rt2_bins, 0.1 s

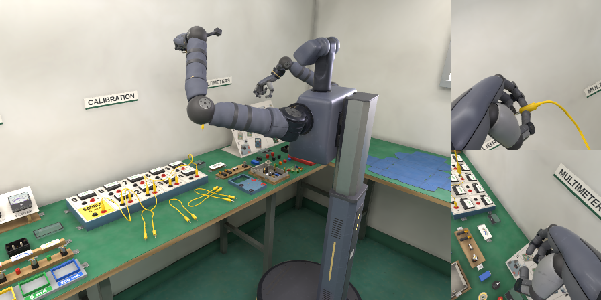R 476 -243 371, -8 18 -98, 93 37 -1, 11, tips 17 28 106, 17 66 108, 7 44 74, -10 41 66, -21 40 59. L 582 218 637, 50 -41 -77, -77 20 -61, 0, tips 18 -37 105, 19 -57 107, 7 -45 63, -10 -42 56, -22 -41 51. Base. Camera -461 1250 776, 58 -72 -37, -78 -63 0

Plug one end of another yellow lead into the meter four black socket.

0 128 128 128 128 128 128 226 128 128 128 128 128 128 128 128 128 128 128 128 128 128 128 134 111 133 129 128 125 255 128 128 128 128 128 128 128 128 128 128 128 128 128 128 128 128 128 128
